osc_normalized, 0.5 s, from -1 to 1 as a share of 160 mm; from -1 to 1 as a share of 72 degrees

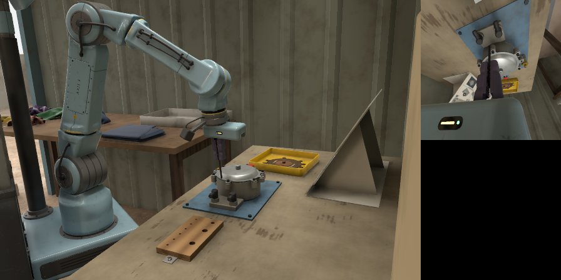R 350 -285 156, 12 4 -99, -37 93 -1, 3. Base. Camera -103 -985 405, 51 83 -24, 85 -53 -4

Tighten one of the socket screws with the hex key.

[0.154, 0.066, -0.010, 0.007, -0.014, 0.163, 1.00, 0.000, 0.000, 0.000]
